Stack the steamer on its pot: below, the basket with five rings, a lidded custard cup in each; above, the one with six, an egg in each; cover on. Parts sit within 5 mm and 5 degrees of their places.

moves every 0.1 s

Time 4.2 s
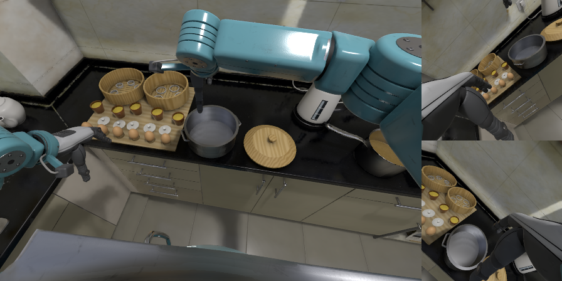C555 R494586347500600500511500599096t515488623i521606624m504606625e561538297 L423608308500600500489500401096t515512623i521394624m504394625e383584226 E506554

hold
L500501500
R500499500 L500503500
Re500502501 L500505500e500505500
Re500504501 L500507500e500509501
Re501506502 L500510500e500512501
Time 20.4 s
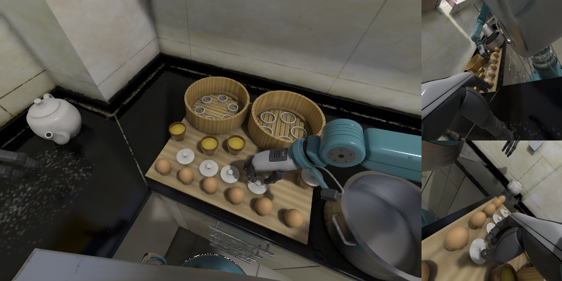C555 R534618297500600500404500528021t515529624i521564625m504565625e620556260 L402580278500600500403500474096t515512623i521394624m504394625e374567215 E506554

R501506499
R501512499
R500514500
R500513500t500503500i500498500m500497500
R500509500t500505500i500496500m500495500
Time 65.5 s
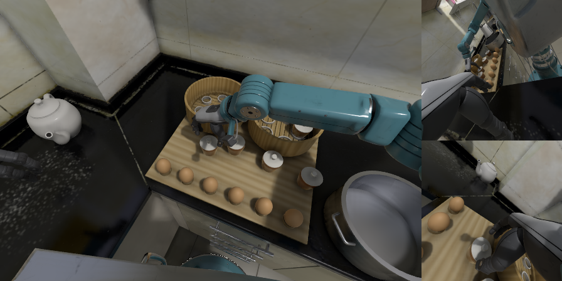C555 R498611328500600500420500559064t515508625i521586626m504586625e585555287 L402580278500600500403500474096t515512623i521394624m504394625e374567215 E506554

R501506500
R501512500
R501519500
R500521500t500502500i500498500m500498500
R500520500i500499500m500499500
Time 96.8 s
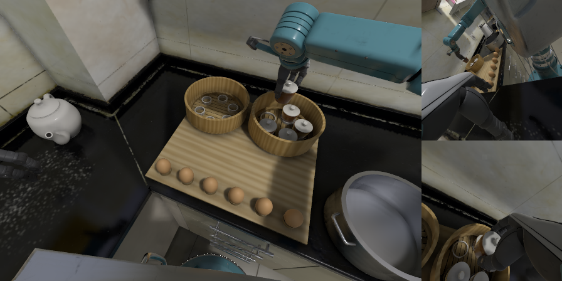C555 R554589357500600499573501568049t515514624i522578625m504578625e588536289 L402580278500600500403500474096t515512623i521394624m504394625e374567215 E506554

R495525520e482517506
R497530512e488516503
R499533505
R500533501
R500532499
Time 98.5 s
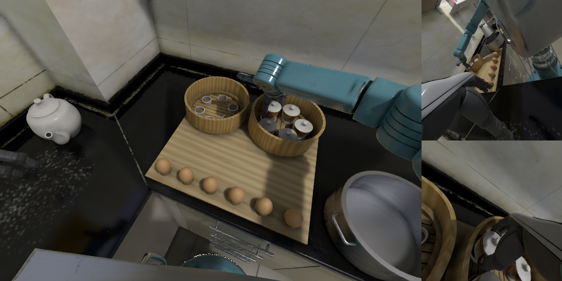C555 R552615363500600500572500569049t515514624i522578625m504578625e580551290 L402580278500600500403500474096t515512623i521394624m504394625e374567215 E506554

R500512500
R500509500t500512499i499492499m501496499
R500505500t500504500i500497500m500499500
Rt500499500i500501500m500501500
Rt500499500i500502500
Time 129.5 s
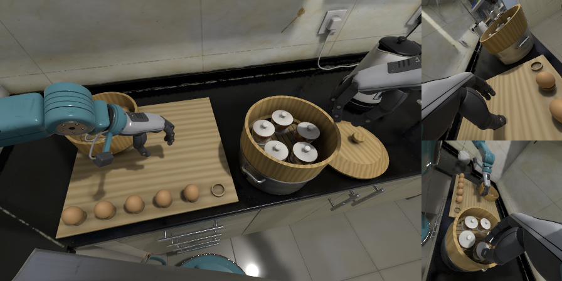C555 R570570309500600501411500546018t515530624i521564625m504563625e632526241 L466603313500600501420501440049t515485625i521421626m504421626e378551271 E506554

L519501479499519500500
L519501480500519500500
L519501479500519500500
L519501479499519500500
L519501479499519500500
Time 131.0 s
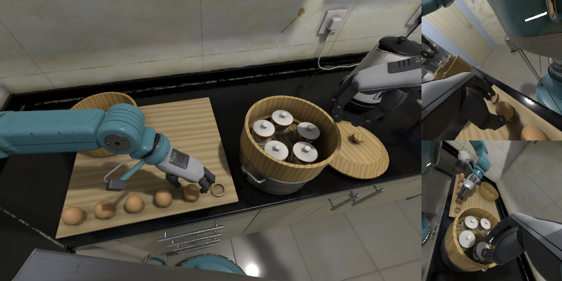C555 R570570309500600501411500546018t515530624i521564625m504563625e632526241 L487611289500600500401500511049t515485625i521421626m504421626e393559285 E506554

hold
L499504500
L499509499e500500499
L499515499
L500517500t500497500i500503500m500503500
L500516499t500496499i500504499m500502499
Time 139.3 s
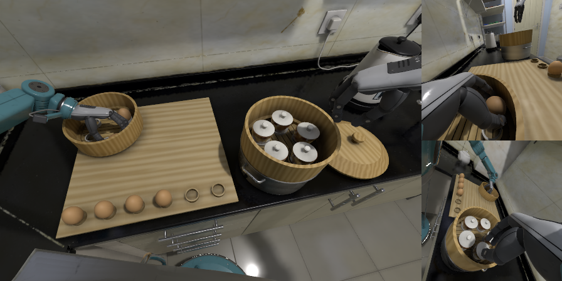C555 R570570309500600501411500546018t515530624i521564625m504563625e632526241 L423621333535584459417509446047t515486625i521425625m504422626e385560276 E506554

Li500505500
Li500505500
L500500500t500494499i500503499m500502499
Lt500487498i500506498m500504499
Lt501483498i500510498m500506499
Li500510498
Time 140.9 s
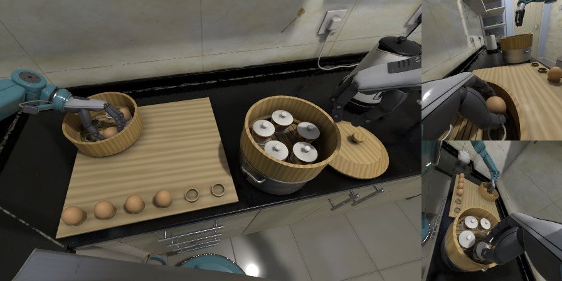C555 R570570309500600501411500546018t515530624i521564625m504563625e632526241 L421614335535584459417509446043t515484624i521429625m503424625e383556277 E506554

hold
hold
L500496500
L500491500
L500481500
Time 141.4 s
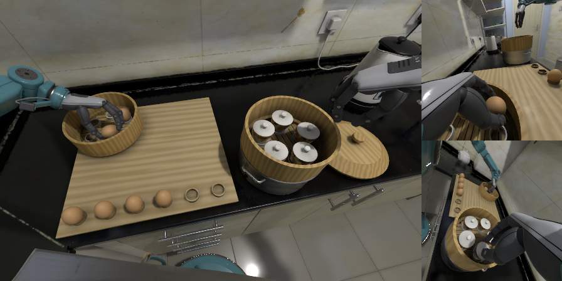C555 R570570309500600501411500546018t515530624i521564625m504563625e632526241 L421611335535584459417509446043t515484624i521429625m503424625e383555276 E506554

L500474499
L501468498
L503467497501499500500
L508473491503497502500
L513482483505495503500
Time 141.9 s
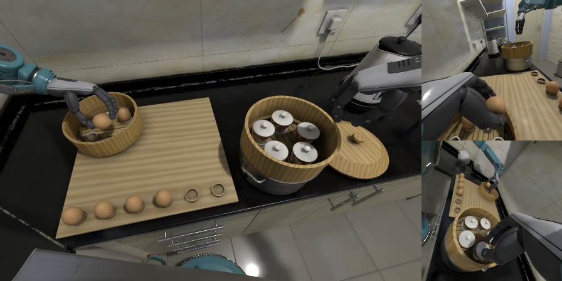C555 R570570309500600500411500546018t515530624i521564625m504563625e632526241 L424597332535586463418509444043t515484624i521429625m503424625e378549271 E506554

L520491474507494504500
L526497467508492505500
L530499463509491506500
L531501463510491506500
L528506466510491506500
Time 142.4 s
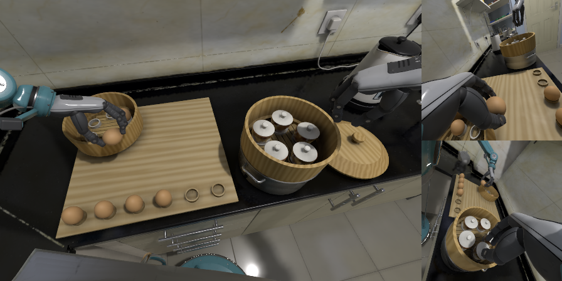C555 R570570309500600500411500546018t515530624i521564625m504563625e632526241 L437596316529594482426510433043t515484624i521429625m503424625e368541252 E506554

L525512470509492505500
L520519477
L514525485502499501500
L508529492500500500500
L505531496t500484497m501506498
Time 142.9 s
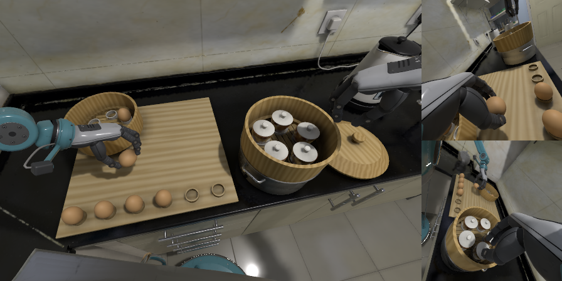C555 R570570309500600500411500546018t515530624i521564625m504563625e632526241 L445608308526596490430512430043t515484624i521429625m503424625e367540248 E506554

L503531497
L502528498
L501521498
L501513499
L500506500
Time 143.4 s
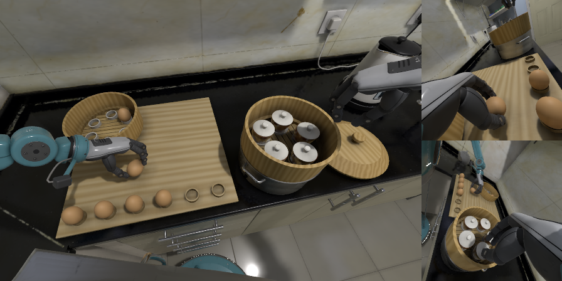C555 R570570309500600501411500546018t515530624i521564625m504563625e632526241 L446619307526596490430512430043t515485624i521429625m504424625e368545251 E506554

hold
hold
hold
L500502500
L500504500
L500507500
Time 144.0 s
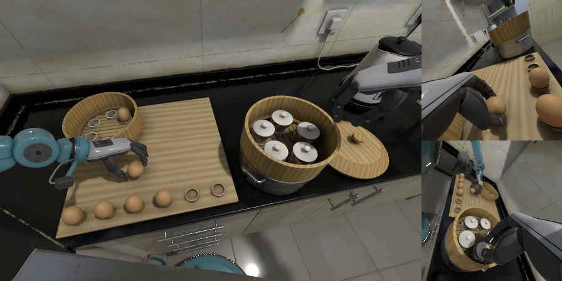C555 R570570309500600501411500546018t515530624i521564625m504563625e632526241 L446621307526596490430512430043t515485624i521429625m504424625e368546252 E506554

L500508500
L500508500
L500506500
L500503500
L500501500t501487498i500508498m500505499
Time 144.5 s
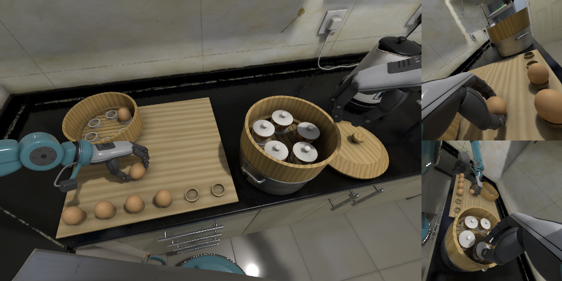C555 R570570309500600501411500546018t515530624i521564625m504563625e632526241 L446624307526596490430512430044t515485624i521429625m504424625e369547253 E506554

Lt500496500i500503500m500502500
Lt500501500i500499500m500499500
Lt500501500
Lt500501500i500498500m500498500
Lt500502500i500497500m500497500
Lt500505500i500492500m500494500
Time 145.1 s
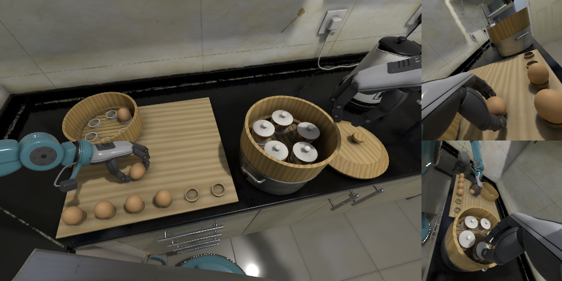C555 R570570309500600501411500546018t515530624i521564625m504563625e632526241 L446624307526596490430512430050t515488624i521425625m504421625e369547253 E506554

Lt500505500i500490500
Lt500502500
hold
hold
hold
L500495500
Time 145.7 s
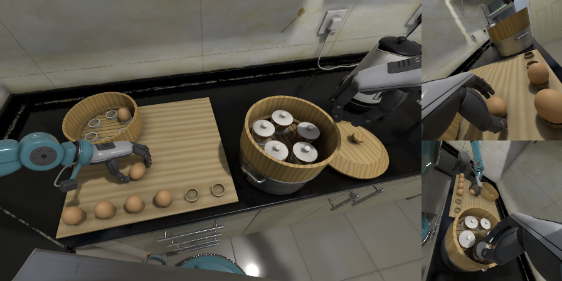C555 R570570309500600501411500546018t515530624i521564625m504563625e632526241 L446624307526596490430512430060t515491624i521417625m504417625e369547253 E506554

L500489500t500496500i500503500m500502500
L500484500500501500500t500494500m500501500
L500484500499503500500t500497500i500502500m500502500
L500490501496508501500t500495500i500503500m500502500
L500496502493513501500t500501500i500501500m500501500e505503514
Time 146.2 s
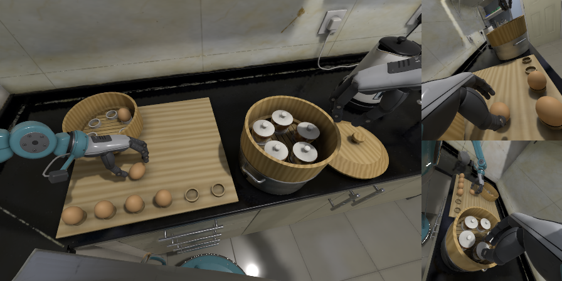C555 R570570309500600501411500546018t515530624i521564625m504563625e632526241 L445617307525596486426510433053t515486624i521419626m504419625e368545252 E506554

L501499503491516500500t500501500i500499500
L501498503491517500500i500499500
L501499502491518500500
L501499502492517500500
L501499502492517501500
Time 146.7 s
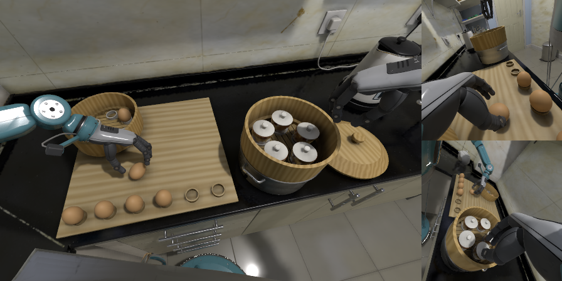C555 R570570310500600500411500546018t515530624i521564625m504563625e632526241 L446617307517592463408501460053t515487624i521419625m504419625e373550263 E506554

L501499501491517501500
L502500501491517501500
L502500501491517501500
L502499502492517501500
L501499502492517500500e521505525
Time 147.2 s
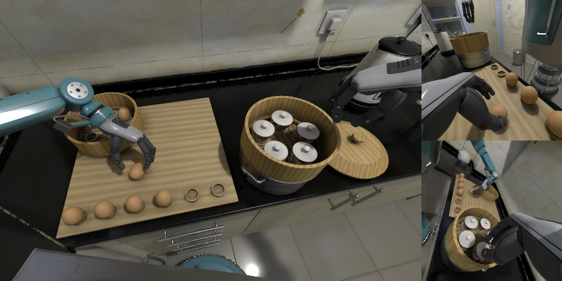C555 R570570310500600501411500546018t515530624i521564625m504563625e632526241 L446616307503585448401496487053t515487624i521419625m504419625e382556276 E506554

L501500501492517500500
L502500501491517501500
L502500500491516501500
L502499501492515501500
L501500501494513501500
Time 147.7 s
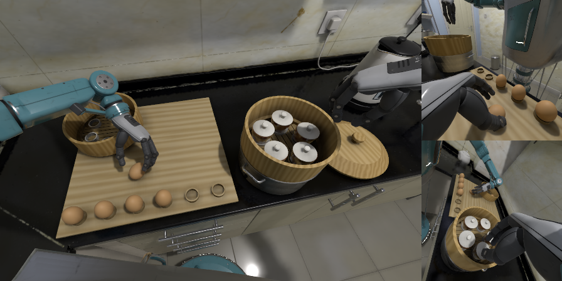C555 R570570310500600501411500546018t515530624i521564625m504563625e632526241 L446615307484576437402496520053t515487624i521419625m504419625e395559287 E506554

L501500500496510501500
L500500500498505500500
L500500500499502500500
hold
hold
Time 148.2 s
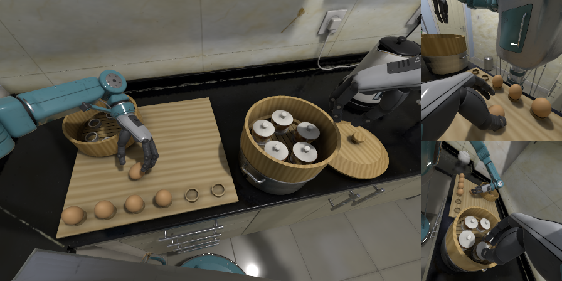C555 R570570310500600501411500546018t515530624i521564625m504563625e632526241 L446615307479574436404497527053t515487624i521419625m504419625e399560290 E506554

hold
L500505499
L499510499
L499514499
L500516499
L500515500
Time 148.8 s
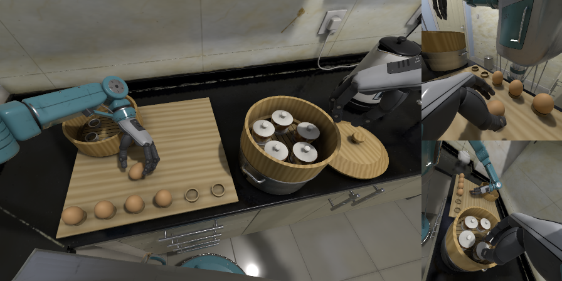C555 R570570310500600501411500546018t515530624i521564625m504563625e632526241 L445621307480574436404497527053t515487624i521419625m504419625e400562290 E506554

L500512500
hold
L500502500
hold
Lt500499500m500501500
Lt501495500i500503500
Lt500498500i500502500m500502500
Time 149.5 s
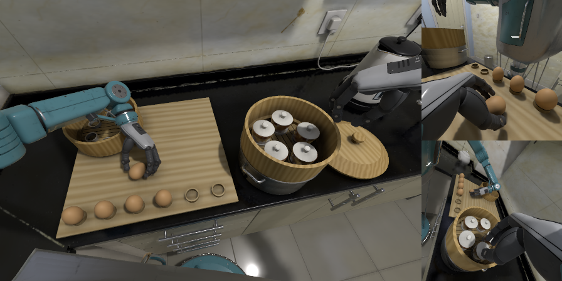C555 R570570310500600501411500546018t515530624i521564625m504563625e632526241 L445624307480574436404497527051t515486624i521420626m504420625e402564290 E506554

Lt500497500i500502500
Lt500492499i500505499m500504499
Lt500499500i500501500m501500500
Lt500496500i500504500m500502500
Lt501491499i500507500m500504500
Lt501485497i500510498m500506499
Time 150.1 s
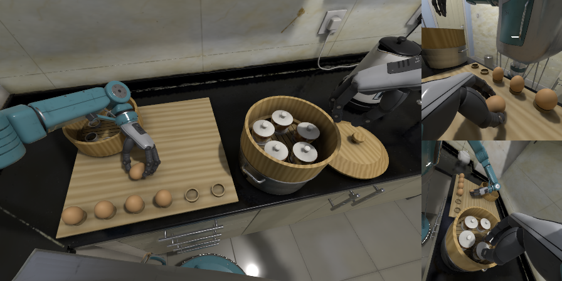C555 R570570310500600501411500546018t515530624i521564625m504563625e632526241 L445624307480574436404497527042t515480624i521425625m504423625e402564290 E506554

Lt500502500i500499500m500503500
Lt500501500i500502500m500500501
Lt500494499i500506499m500501500
Lt501486497i500510498m500503499
Lt501484497i500510498m500504499
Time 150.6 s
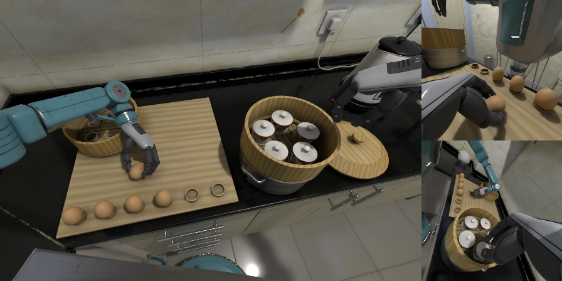C555 R570570310500600501411500546018t515530624i521564625m504563625e632526241 L445624307480574436404497527037t515478624i521427625m504426625e402564290 E506554

Lm500504499
Lt502485497i499510498
hold
hold
L500496500
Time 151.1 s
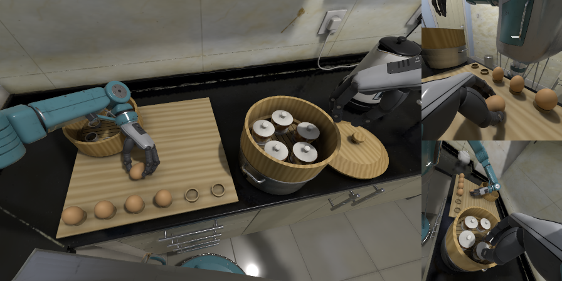C555 R570570310500600501411500546018t515530624i521564625m504563625e632526241 L445624307479574436404497527036t515477624i521427625m504426625e402564290 E506554

L500490500
L500481500
L499473500e491485500
L498466502
L496463504500500500500
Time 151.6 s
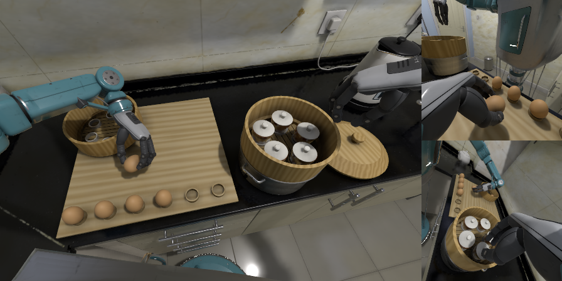C555 R570570310500600501411500546018t515530624i521564625m504563625e632526241 L445611307479574436404496527036t515477624i521427625m504426625e398558290 E506554

L494468505502499500500
L492476507504498499500
L490483508508495499500
L488486509513492498500
L487489509516490498500
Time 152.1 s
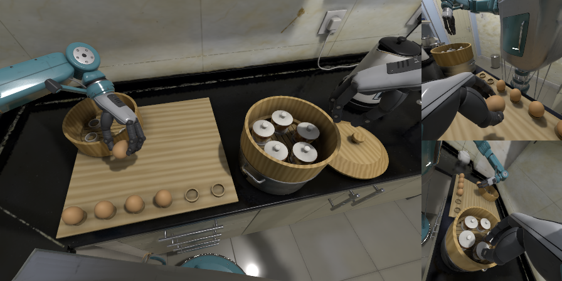C555 R570570310500600500411500546018t515530624i521564625m504563625e632526241 L441601311485581444402495520036t515477624i521427625m504426625e390552286 E506554

L486490510516490498500
L485492511516490498500
L484494513516490498500
L483495513516490498500
L483496513515490498500
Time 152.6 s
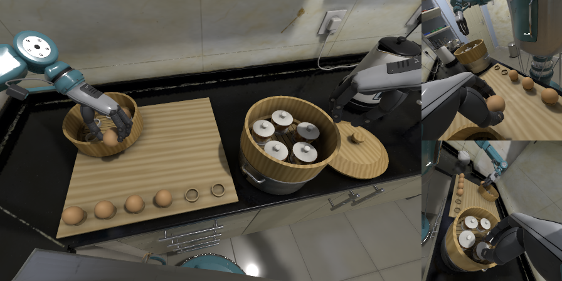C555 R570570310500600501411500546018t515530624i521564625m504563625e632526241 L433598319497596471400496498036t515477624i521427625m504426625e379547274 E506554

L483496513516490498500
L483498513516490498500
L483498512516491499500
L484500512516491500500
L485500513516490503500
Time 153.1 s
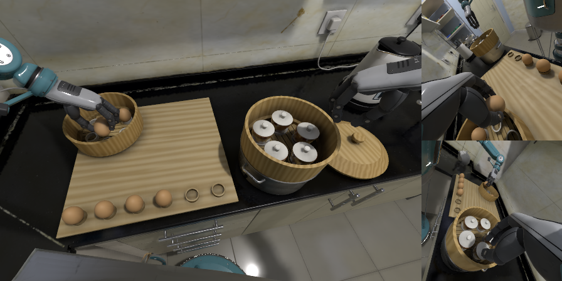C555 R570570310500600501411500546018t515530624i521564625m504563625e632526241 L424597327500600499402500480036t515477624i521427625m504426625e372543262 E506554

L485501513515490505500
L485502513515491507500
L485503513515491507500
L485504513515490507500
L485505513514490507500
